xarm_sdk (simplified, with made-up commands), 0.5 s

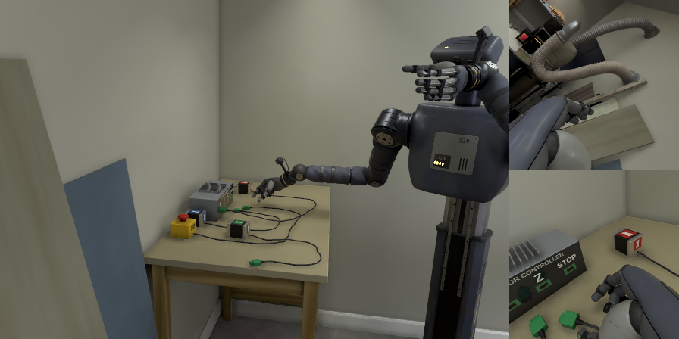R 113 -790 52, 65 -30 -70, -42 -91 0, 26, tips 15 19 124, 15 75 125, 7 44 74, -10 40 66, -21 39 60. L 474 4 607, 63 -77 2, -77 -62 14, 96, tips 15 12 123, 21 -106 124, 4 -106 125, -13 -107 122, -28 -104 102. Base. Camera 1421 398 614, -71 -66 -24, -68 73 2
right.set_servo_cartesian([113.1, -789.7, 52.4, -179.9, -45.5, -25.1])
right.set_gripper_position(229)
right.move_thumb(14.8, 18.6, 124.2)
right.move_index(14.9, 75.3, 125.3)
right.move_middle(6.5, 43.6, 73.9)
right.move_ring(-9.6, 40.0, 66.0)
right.move_little(-21.4, 39.3, 59.5)
left.set_servo_cartesian([474.1, 3.5, 607.3, 81.1, -82.1, 48.1])
left.set_gripper_position(850)
left.move_thumb(15.0, 12.0, 123.1)
left.move_index(21.1, -105.6, 124.2)
left.move_middle(4.0, -106.2, 125.3)
left.move_ring(-12.6, -106.9, 121.5)
left.move_little(-28.1, -104.4, 102.2)
base.move(0.0, 0.0, 0.0)

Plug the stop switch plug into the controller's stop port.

right.set_servo_cartesian([123.5, -793.7, 44.9, -180.0, -45.5, -25.2])
right.set_gripper_position(228)
right.move_thumb(15.0, 18.4, 124.3)
right.move_index(14.9, 75.0, 125.3)
right.move_middle(6.6, 43.6, 74.1)
right.move_ring(-9.7, 39.9, 66.0)
right.move_little(-21.4, 39.3, 59.3)
left.set_servo_cartesian([474.4, 3.7, 607.2, 80.9, -82.1, 48.2])
